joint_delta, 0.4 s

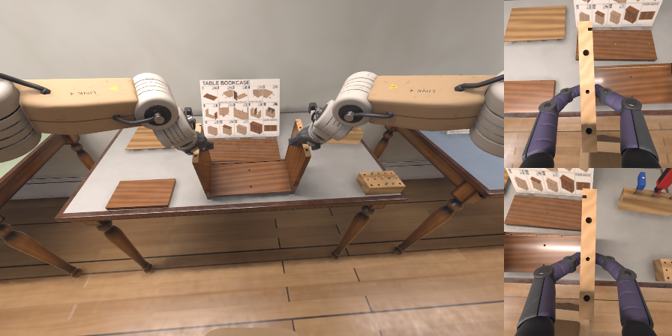R joints 103 15 -115 73 -49 -16 -125, 633 -168 254, 65 5 -76, 7 -100 0, 10, tips 0 -14 145, 0 12 146. L joints 101 15 -109 79 -61 -25 -113, 607 173 254, 65 5 -76, 8 -100 0, 10, tips 0 14 145, 0 -13 146. Torso joints 566. Base. Head 0 44. Camera 103 0 659, 72 0 -70, 0 -100 0

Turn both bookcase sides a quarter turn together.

R464431482315539581427490t500538474i500449455 L478456480346560556406490t500462474i500551456 B500500500
